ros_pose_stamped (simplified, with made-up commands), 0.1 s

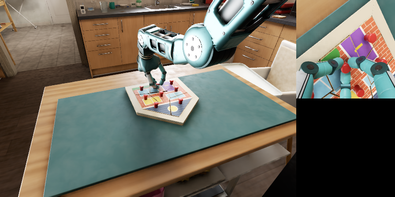R 574 -41 46, -8 -36 -93, -95 -26 18, 11, tips 0 -13 152, 12 7 153, -13 8 152. Base. Camera -10 289 436, 74 -35 -58, -44 -90 -1
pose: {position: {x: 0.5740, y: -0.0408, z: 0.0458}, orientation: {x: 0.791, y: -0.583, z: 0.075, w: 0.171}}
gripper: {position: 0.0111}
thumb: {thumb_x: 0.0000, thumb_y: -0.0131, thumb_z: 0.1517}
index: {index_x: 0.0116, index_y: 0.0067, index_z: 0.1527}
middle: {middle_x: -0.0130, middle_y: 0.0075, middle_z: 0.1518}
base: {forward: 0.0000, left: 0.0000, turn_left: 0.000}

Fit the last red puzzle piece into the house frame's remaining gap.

pose: {position: {x: 0.5742, y: -0.0407, z: 0.0430}, orientation: {x: 0.791, y: -0.583, z: 0.075, w: 0.170}}
gripper: {position: 0.0000}
thumb: {thumb_x: 0.0000, thumb_y: -0.0126, thumb_z: 0.1512}
index: {index_x: 0.0106, index_y: 0.0057, index_z: 0.1522}
middle: {middle_x: -0.0126, middle_y: 0.0070, middle_z: 0.1514}
base: {forward: -0.0002, left: 0.0000, turn_left: 0.000}
